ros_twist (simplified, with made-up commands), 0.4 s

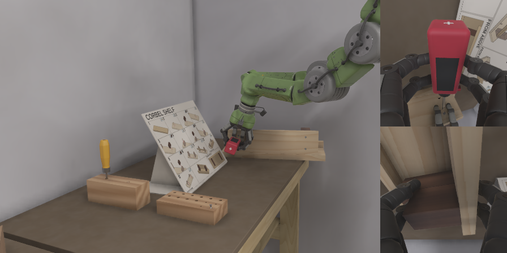R 642 -301 91, 17 0 -98, -3 100 0, 68, tips 18 -41 147, 18 42 147, -18 48 147, -18 -52 147. L 596 -87 102, 37 -12 -92, 92 20 34, 34, tips 18 29 142, 18 -22 141, -18 -22 139, -18 29 144. Base. Camera 103 1188 420, 47 -87 -17, -88 -47 -4

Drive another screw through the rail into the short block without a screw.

right_twist: {linear: {x: 0.000, y: -0.001, z: -0.001}, angular: {x: 0.00, y: 0.00, z: 0.00}}
right_gripper: {position: 0.090}
right_thumb: {thumb_x: 0.000, thumb_y: -0.031, thumb_z: 0.002}
right_index: {index_x: 0.000, index_y: 0.049, index_z: 0.003}
right_middle: {middle_x: 0.000, middle_y: 0.045, middle_z: 0.003}
right_ring: {ring_x: 0.000, ring_y: -0.037, ring_z: 0.001}
left_twist: {linear: {x: 0.001, y: 0.000, z: 0.000}, angular: {x: 0.00, y: 0.00, z: 0.00}}
left_gripper: {position: 0.019}
left_thumb: {thumb_x: 0.000, thumb_y: 0.000, thumb_z: 0.000}
left_index: {index_x: 0.000, index_y: 0.000, index_z: 0.000}
left_middle: {middle_x: 0.000, middle_y: 0.000, middle_z: 0.000}
left_ring: {ring_x: 0.000, ring_y: 0.000, ring_z: 0.000}
cmd_vel: {linear: {x: 0.000, y: 0.000}, angular: {z: 0.000}}
